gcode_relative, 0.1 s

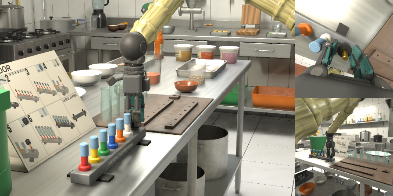R 743 -166 951, -1 -1 -100, -22 -98 1, 47. Base. Camera 803 1325 1388, -6 -97 -24, -100 7 -1

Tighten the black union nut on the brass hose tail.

G91 G1 X0.2 Y0.6 Z-0.6
